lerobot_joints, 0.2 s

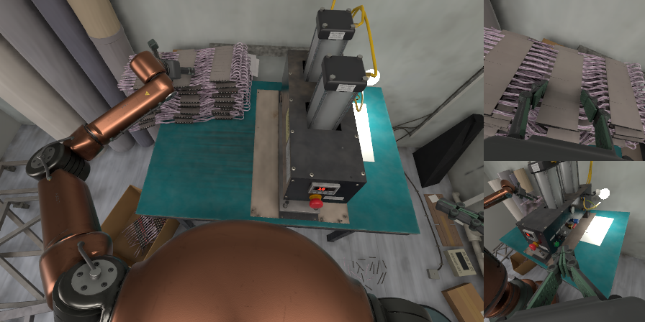R joints -26 45 66 116 -64 91 -47, 306 -476 1082, 66 56 -50, 64 -77 0, 0. L joints 58 55 -47 92 45 -60 -127, 836 298 963, 71 -8 -70, 0 -99 12, 79. Torso joints 357. Camera 110 4 1637, 46 3 -89, 7 -100 0
{"right_j1.pos": -26.2, "right_j2.pos": 45.3, "right_j3.pos": 65.9, "right_j4.pos": 115.8, "right_j5.pos": -64.5, "right_j6.pos": 90.5, "right_j7.pos": -46.7, "right_grip.pos": 0, "left_j1.pos": 58.5, "left_j2.pos": 54.9, "left_j3.pos": -47.5, "left_j4.pos": 92.0, "left_j5.pos": 44.6, "left_j6.pos": -59.9, "left_j7.pos": -126.9, "left_grip.pos": 58, "t1.pos": 356.8}

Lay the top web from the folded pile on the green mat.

{"right_j1.pos": -26.2, "right_j2.pos": 45.3, "right_j3.pos": 65.9, "right_j4.pos": 115.8, "right_j5.pos": -64.5, "right_j6.pos": 90.5, "right_j7.pos": -46.7, "right_grip.pos": 0, "left_j1.pos": 54.9, "left_j2.pos": 58.9, "left_j3.pos": -46.2, "left_j4.pos": 100.8, "left_j5.pos": 43.7, "left_j6.pos": -62.0, "left_j7.pos": -123.1, "left_grip.pos": 53, "t1.pos": 356.8}
